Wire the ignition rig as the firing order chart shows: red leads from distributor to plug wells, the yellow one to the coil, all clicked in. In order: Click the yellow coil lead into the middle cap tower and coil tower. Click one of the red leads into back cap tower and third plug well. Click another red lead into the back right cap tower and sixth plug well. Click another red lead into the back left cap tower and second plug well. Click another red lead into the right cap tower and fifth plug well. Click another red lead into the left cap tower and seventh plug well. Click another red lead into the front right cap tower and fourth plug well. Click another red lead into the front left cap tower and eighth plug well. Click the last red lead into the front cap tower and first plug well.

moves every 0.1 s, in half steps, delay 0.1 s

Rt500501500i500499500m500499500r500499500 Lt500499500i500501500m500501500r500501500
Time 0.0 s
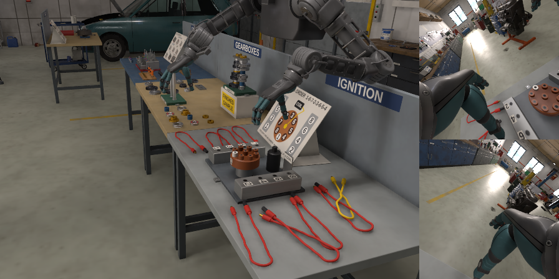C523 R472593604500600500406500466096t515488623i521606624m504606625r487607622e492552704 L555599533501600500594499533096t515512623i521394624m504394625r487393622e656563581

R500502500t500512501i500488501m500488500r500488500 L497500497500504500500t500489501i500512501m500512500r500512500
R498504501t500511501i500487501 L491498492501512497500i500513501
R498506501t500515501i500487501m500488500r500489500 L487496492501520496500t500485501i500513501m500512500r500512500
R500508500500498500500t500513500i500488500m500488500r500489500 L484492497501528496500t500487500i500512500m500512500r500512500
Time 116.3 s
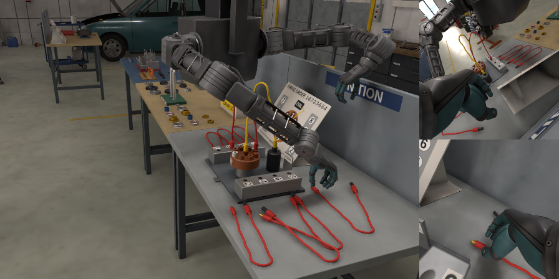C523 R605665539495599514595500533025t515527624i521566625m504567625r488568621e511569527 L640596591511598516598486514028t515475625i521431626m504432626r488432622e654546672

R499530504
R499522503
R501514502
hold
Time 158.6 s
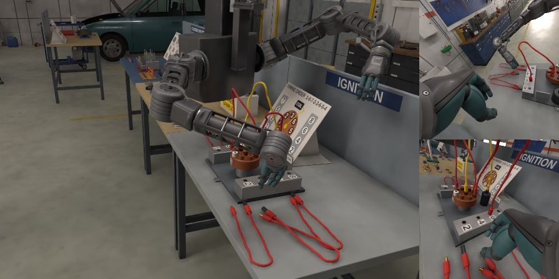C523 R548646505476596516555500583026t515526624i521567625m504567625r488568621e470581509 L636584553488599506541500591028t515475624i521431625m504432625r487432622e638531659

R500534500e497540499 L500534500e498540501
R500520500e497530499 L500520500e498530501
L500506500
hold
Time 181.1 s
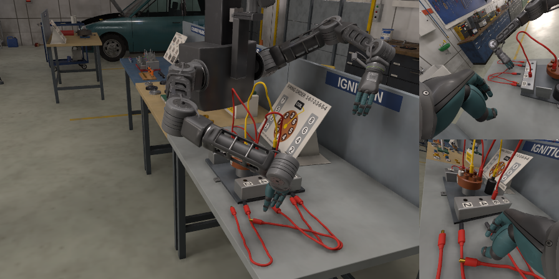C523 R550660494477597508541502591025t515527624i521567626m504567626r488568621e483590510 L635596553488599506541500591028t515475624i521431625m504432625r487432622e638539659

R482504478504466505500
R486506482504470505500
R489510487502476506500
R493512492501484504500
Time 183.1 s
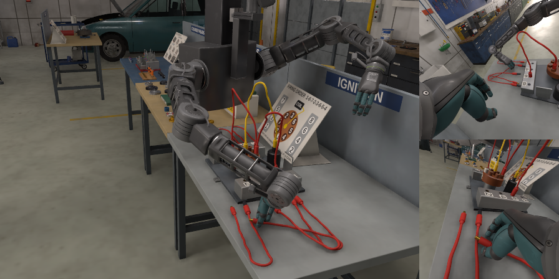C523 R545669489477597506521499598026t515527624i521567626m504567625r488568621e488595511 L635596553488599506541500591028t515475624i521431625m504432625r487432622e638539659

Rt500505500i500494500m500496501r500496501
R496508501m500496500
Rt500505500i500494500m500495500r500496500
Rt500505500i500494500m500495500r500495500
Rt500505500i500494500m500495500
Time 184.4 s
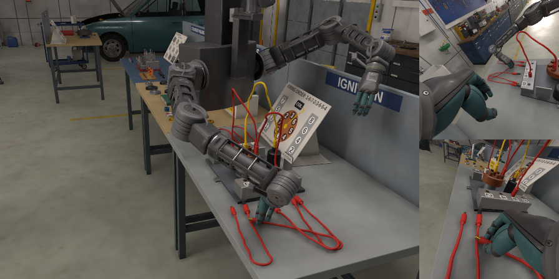C523 R544669489476597505521500598010t515535624i521559626m504559625r487555622e487595511 L635596553488599506541500591028t515475624i521431625m504432625r487432622e638539659

Ri499487496
Rt502517494m501496498
hold
hold
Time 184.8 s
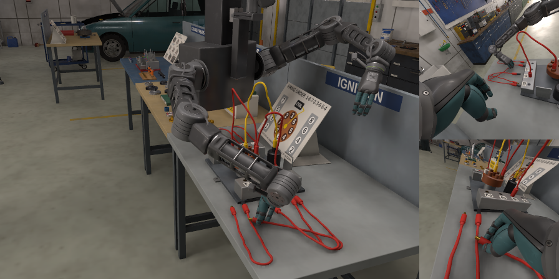C523 R544669489476597505521500598010t515534624i521559626m504559625r487554622e487595511 L635596553488599506541500591028t515475624i521431625m504432625r487432622e638539659

R500506500t501514495i500490496m500497498r501500500
R499512503t501504498i500498498m500502500r500506500
R499514503t500495500i500506499m500506500r500511500
Rt500493500i500508499m500507500r500512501
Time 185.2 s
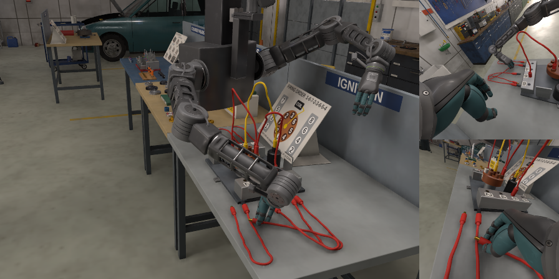C523 R544669489476597505521500598012t515533624i522559626m504560625r488555621e487595511 L635596553488599506541500591028t515475624i521431625m504432625r487432622e638539659

Rt500493501i499508500m500507501r500511501
Rt500495500m499507501r500510501
R499500504t500499500i500501500r500512501
R499490504m499505502r499510502
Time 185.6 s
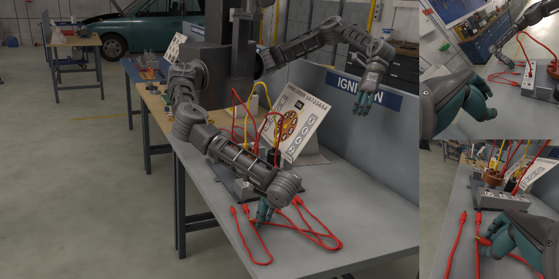C523 R544670489476597505521500598026t515526624i521568625m504566624r488564620e487595511 L635596552488599506541500591028t515475624i521431625m504432625r487432622e638539659

R499478503m500504502r499508501e495482497
R498468501m500499500r500499500
R499472498m501497499r500495500
hold
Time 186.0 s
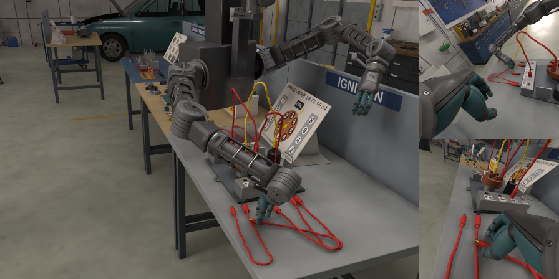C523 R544665490476597505521500598027t515527624i521567625m504570626r487572622e486592511 L635596553488599506541500591028t515475624i521431625m504432625r487432622e638539659

Rm500498500
hold
hold
R503504497500502500500
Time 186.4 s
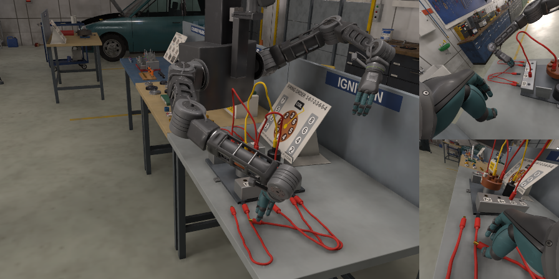C523 R544664490476597505521500598025t515527624i521567625m504567625r487568622e486592511 L635596553488599506541500591028t515475624i521431625m504432625r487432622e638539659

R505510496
R501520497
R496528501
R492526502
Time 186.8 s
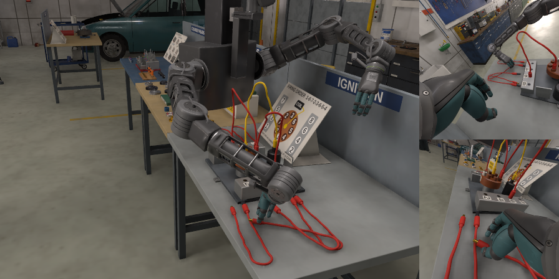C523 R544667489476597506522500598025t515527624i521567625m504567625r487568622e487594511 L635596553488599506541500591028t515475624i521431625m504432625r487432622e638539659

R494518502499500498500
hold
R497508499
hold
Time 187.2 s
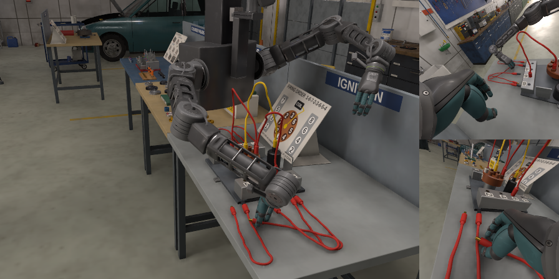C523 R544669489477597506522499598025t515527624i521567625m504567625r488568621e486594511 L635596553488599506541500591028t515475624i521431625m504432625r487432622e638539659

hold
Rt500505500i500496500m500495500r500495500
hold
Ri500496500m500495500
Rt500504500i500495500m500495500r500496500
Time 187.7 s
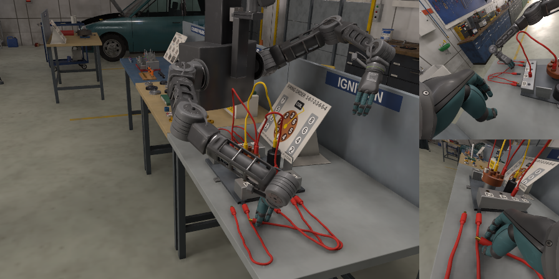C523 R544670489478597506522499598017t515531624i521563625m504562625r488564621e486595511 L635596553488599506541500591028t515475624i521431625m504432625r487432622e638539659

Rt500504500m500496500r500496500
Rt500504500i500495500m500496500
Rt500504499i500498499m500499500r500494501
Rt501512496i499494498m500498499
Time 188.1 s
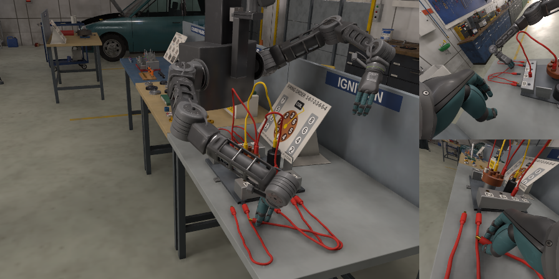C523 R544669489477597506522499598012t515533625i521560625m504560625r488558621e486594511 L635596553488599506541500591028t515475624i521431625m504432625r487432622e638539659

Rt502521492i499490496m500495498r500497501
Rt502523491i499488495m500494497r499500501
Ri499486495m501492497r499500501
Ri499487496m501493498r500498500
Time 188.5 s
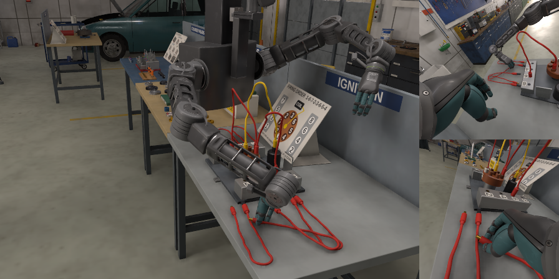C523 R544669489478597506522499598010t515535624i521560625m504560625r488556622e486594511 L635596553488599506541500591028t515475624i521431625m504432625r487432622e638539659

Rr500498500
Ri500487495m500493497
hold
hold
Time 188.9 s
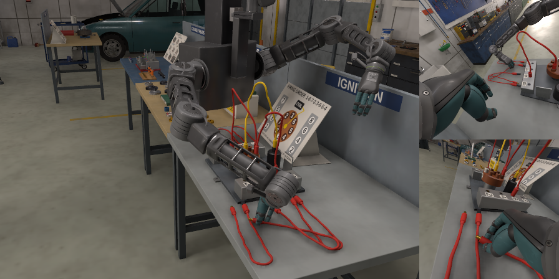C523 R544669489478597506522499598010t515535624i521560625m504560625r488555622e486594511 L635596553488599506541500591028t515475624i521431625m504432625r487432622e638539659

R498502501
R498496501
R497492499
Rt502519493i499488496r500498500
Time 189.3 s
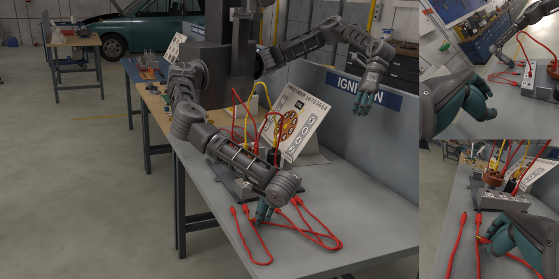C523 R544669490477597505522500598010t515535624i521560625m504560625r487555622e486594511 L635596553488599506541500591028t515475624i521431625m504432625r487432622e638539659

Rt501515495i499490497m501495498
R500498500
hold
R500500500r500499499
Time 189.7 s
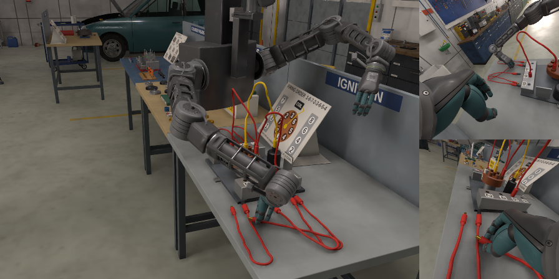C523 R544668489477597505522500598010t515535624i521560626m504560625r487555622e486594511 L635596553488599506541500591028t515475624i521431625m504432625r487432622e638539659

R500508500t501510497i500494498m500498499r500502500
R500516500t500500499i500501499m500503500r500508500
Rt500493500i500506500m500506500r501508499
Rt500492500i500507500m500507500r500509500
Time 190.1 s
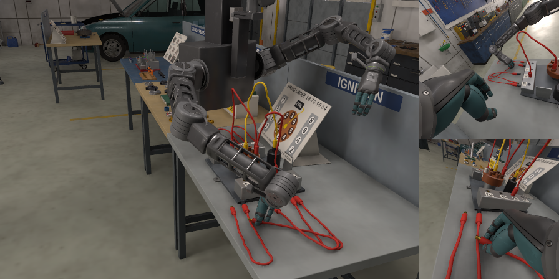C523 R544670489477597505522500598014t515533624i521562625m505562625r488558621e486594511 L635596553488599506541500591028t515475624i521431625m504432625r487432622e638539659

Rt500492500i500507500r500508500
Rt500497500i500503500m499506501r500510501
R499496503m499505501r500510501
R499486503i500499500r499509501
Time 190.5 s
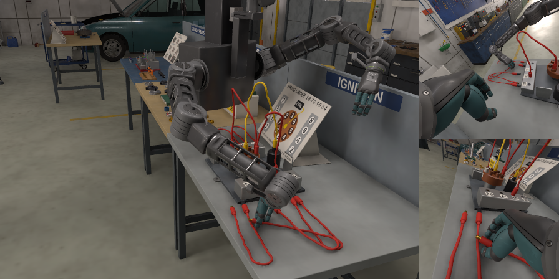C523 R544669489477597505522500598027t515526624i521568625m504568625r488568621e486594511 L635596553488599506541500591028t515475624i521431625m504432625r487432622e638539659

R501474502m500502501r499503501
R500468500m500498500r500497500
R499476498r500495500
R500490500
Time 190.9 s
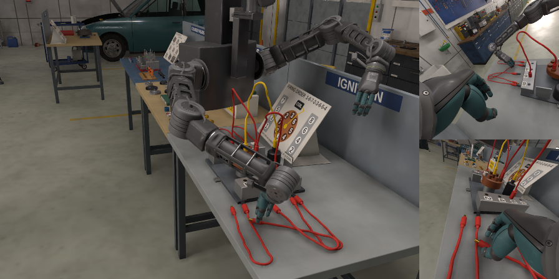C523 R543664489477597505522500598026t515526624i521567625m504568625r487569622e484592510 L635596553488599506541500591028t515475624i521431625m504432625r487432622e638539659

hold
hold
hold
R504504499500504500500
R506510500500508500500
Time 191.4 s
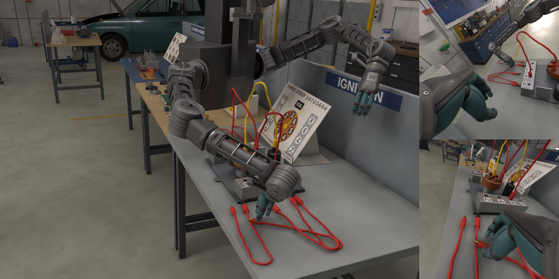C523 R544664489477597505522500598026t515526624i521567625m504567625r487567621e485592510 L635596553488599506541500591028t515475624i521431625m504432625r487432622e638539659

R503520501500508500500
R496528501
R492526501
R496518501
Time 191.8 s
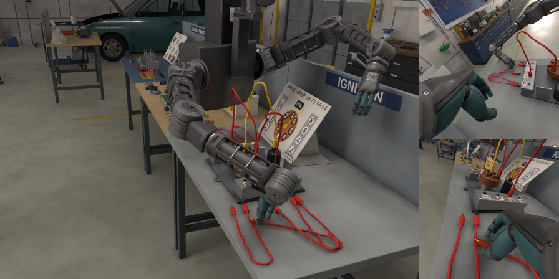C523 R544669489477597507526500596026t515526624i521567625m504567625r487567621e485594511 L635596553488599506541500591028t515475624i521431625m504432625r487432622e638539659

R498510501
hold
hold
R498508501t500504500i500496500m500496500r500496501
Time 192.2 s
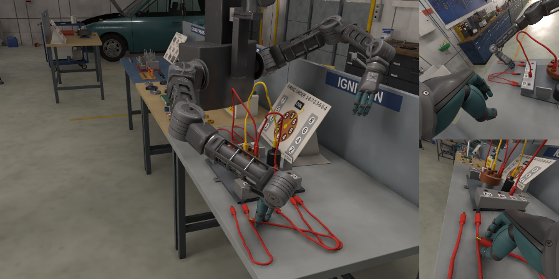C523 R544669490477597507526499597026t515526624i521567625m504567625r488567621e485595511 L635596553488599506541500591028t515475624i521431625m504432625r487432622e638539659

R498510501
Ri500495500m500496500
Rt500503500i500495500m500496500r500495500
Rt500503500i500495500m500496500
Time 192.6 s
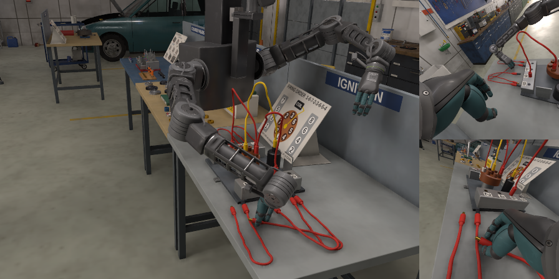C523 R544669490478597507526499597017t515530624i521562625m504562625r488564621e485595511 L635596553488599506541500591028t515475624i521431625m504432625r487432622e638539659

Rt500503500i500495500m500496500r500495500
Rt500501500i500499500m500496500r499496500
R495508497t500499500m500499501r499496501
R495502497t500508498i499495498m500499500r500495501
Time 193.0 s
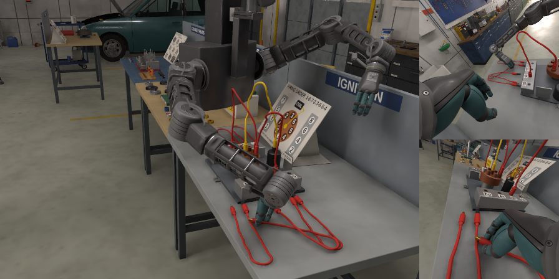C523 R544670490478597507526499597013t515531624i521559626m504559625r487558621e485595511 L635596553488599506541500591028t515475624i521431625m504432625r487432622e638539659

R495496497t501517495i499490497m500498499r500497501
R496494499t502524491i499487495m501495497
Rt502519494i499488496m501495498r500498500
Rt502515495i499490496r500497499
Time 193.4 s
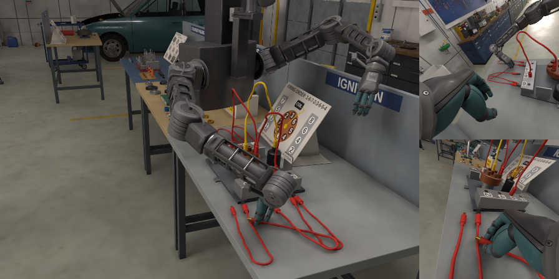C523 R543669489477597506526500596010t515534624i521558625m504559625r487555622e484594511 L635596553488599506541500591028t515475624i521431625m504432625r487432622e638539658

hold
Rm500495498
Ri500489497
hold
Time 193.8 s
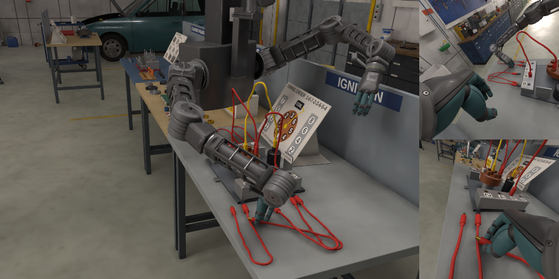C523 R543669489477597506526500596010t515534624i520558625m504559625r487555622e484594511 L635596553488599506541500591028t515475624i521431625m504432625r487432622e638539659

hold
R499490503500506500500
R493478504500512500500
R488472502500520500500
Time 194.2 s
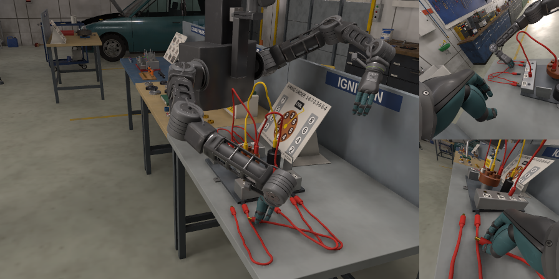C523 R543667490477597507530500595010t515534624i521558626m504559625r487555622e482593510 L635596553488599506541500591028t515475624i521431625m504432625r487432622e638539659

R484476503500528500500
R480480504500534500500
R477484507500536500500
R477488506500536500500
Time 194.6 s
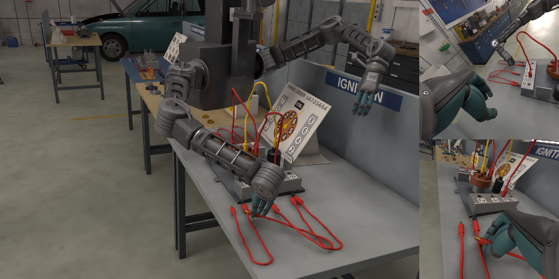C523 R539662491479597512552501585010t515534624i521558626m504559625r487555622e471591510 L635596553488599506541500591028t515475624i521431625m504432625r487432622e638539659

R477490507501536497500
R477492507501536497500
R475494508500536500500
R477494507500538500500
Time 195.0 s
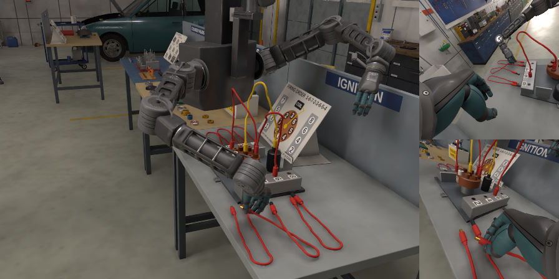C523 R535661493483597516570500572010t515534624i521558626m504559625r487555622e458589512 L635596553488599506541500591028t515475624i521431625m504432625r487432622e638539659

R477496506500538500500
R478496505500534500500
R483498506500530500500
R487498504502524499500
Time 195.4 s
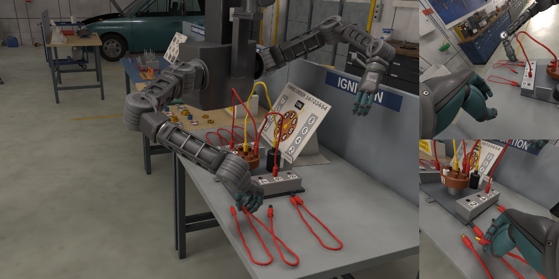C523 R531660494487597520585501553010t515534624i521558626m504559625r487555622e447588515 L635596553488599506541500591028t515475624i521431625m504432625r487432622e638539659

R489500504502518499500
R494500502499510498500
R498500501
R500500500500500500500
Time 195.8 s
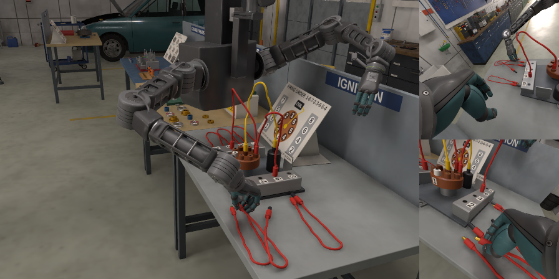C523 R530660495490597521589500545010t515534624i521558626m504559625r487555622e443587516 L635596553488599506541500591028t515475624i521431625m504432625r487432622e638539659

hold
hold
hold
hold
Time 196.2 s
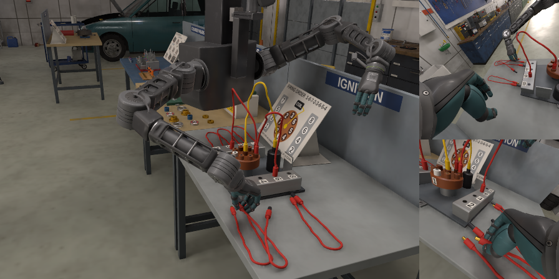C523 R530660495489597521589500546010t515534624i521558626m504559625r487555622e443587516 L635596553488599506541500591028t515475624i521431625m504432625r487432622e638539659

hold
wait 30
R502500499
R504500501 B500500498
R509500501500498500500 B500499496
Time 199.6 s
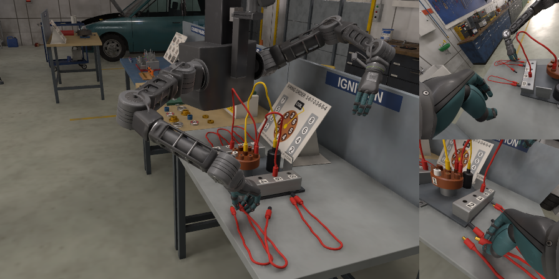C523 R530660495489597521589500546010t515534624i521558626m504559625r487555622e443587516 L635596553488599506541500591028t515475624i521431625m504432625r487432622e638539658

R513498502 B500499494
R517498501500496500500 B499499493
R521500501 B499499491
R525502505500496500500e522496491 B500499489
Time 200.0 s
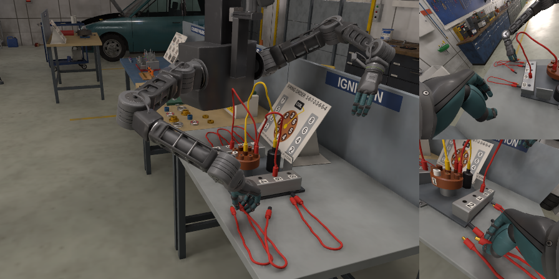C523 R530660495489597521589500546010t515534624i521558626m504559625r487555622e443588516 L633596550488599506543500590028t515475624i521431625m504432625r487432622e638539656

R528500501498496501500 B500498488
R532496502498494501500 B499498487
R533500506500494500500 B499498485
R536500507500494500500 B499498483
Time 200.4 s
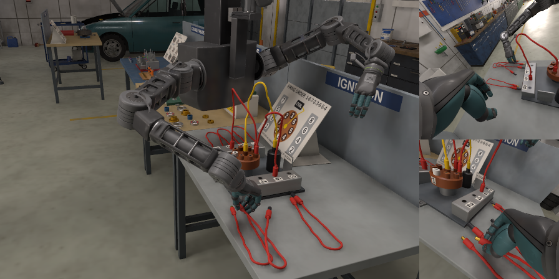C523 R530660495489597521589500546010t515534624i521558626m504559625r487555622e444587516 L628596546488599506547500588028t515475624i521431625m504432625r487432622e638539651

R540500506499494498500 B499498482
R544498505499492498500 B499497481
R544500507500492500500 B499497480
R549500507500492500500 B499497479
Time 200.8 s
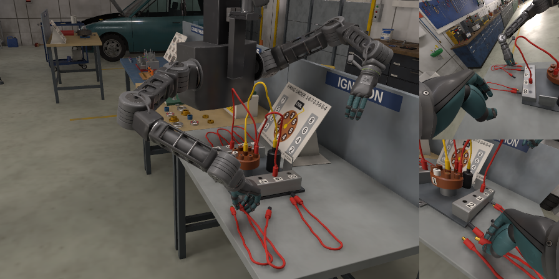C523 R530660495489597521589500546010t515534624i521558626m504559625r487555622e443589517 L622596539488599507551500586028t515475624i521431625m504432625r487432622e638539644

R551500509500492500500 B499497478
R553500508500490500500 B499497477
R553498508500490500500 B499496476
R554498510500490500500 B500496476
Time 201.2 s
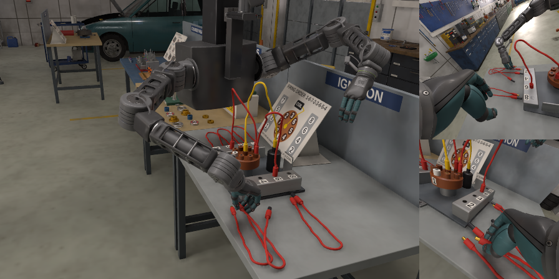C523 R530660495489597521589500546010t515534624i521558626m504559625r487555622e444590519 L615596533489599508556500583028t515475624i521431625m504432625r487432622e636539636

R556500509500490500500 B500496475
R559500508498490501500 B499497474
R561500512500490500500 B499496474
R559500512499490498500 B499496474
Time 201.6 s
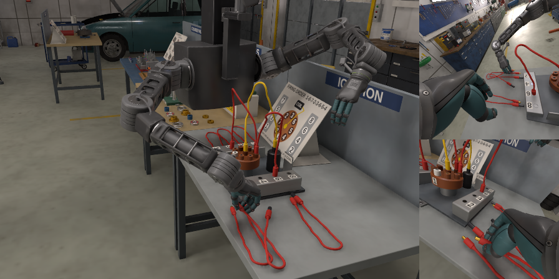C523 R530660495489597521589500546010t515534624i521558626m504559625r487555622e445591521 L605596525489599509562500578028t515475624i521431625m504432625r487432622e635539626

R558500510499490498500 B499496474
R558500510498490501500 B500496473
R561502514500490500500 B500496473
R560498510500490500500 B499496474
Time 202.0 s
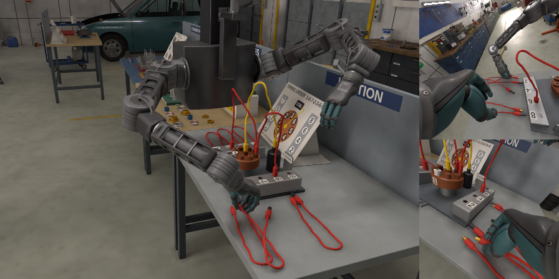C523 R530660495489597521589500545010t515534624i521558626m504559625r487555622e446592523 L595596517490599509568500573028t515475624i521431625m504432625r487432622e632539616

R558500510500490500500 B500496474
R557500513500490500500 B500496474
R558498509500490500500 B500496474
R554500512500490500500 B500496475
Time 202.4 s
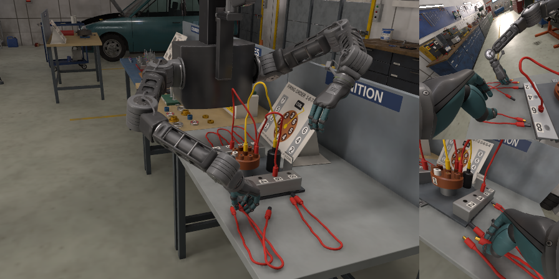C523 R529660494489597521589500545010t515534624i521558626m504559625r487555622e449593527 L586595511491599510573500569028t515475624i521431625m504432625r487432622e628539607

R554502512498490501500 B500496476
R552500510498490501500 B500497477
R550498511500492500500 B500497478
R547500508500492500500 B500497479
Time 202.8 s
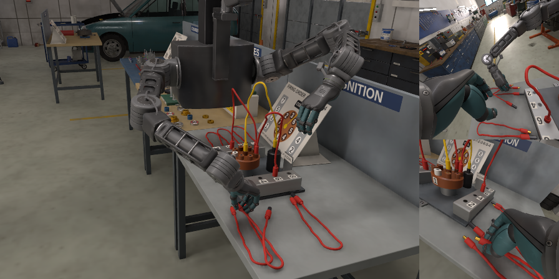C523 R529660495489597521589500546010t515534624i521558626m504559625r487555622e452594530 L576596506491599511577500564028t515475624i521431625m504432625r487432622e625539599

R545500508500492500500 B500497480
R542500507500492500500 B501497481
R542498507499494498500 B500497482
R538500507500494500500 B500497483
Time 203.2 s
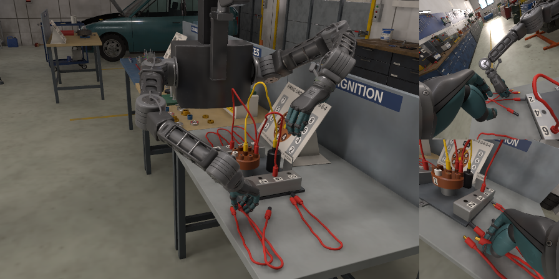C523 R529660494489597521589500545010t515534624i521558626m504559625r487555622e455595533 L567596502492599511581500559028t515475624i521431625m504432625r487432622e622539592

R532502508500494500500 B500498484
R530502507498494501500 B501498486
R529498505498496501500 B500499488
R525498505500496500500 B500499489
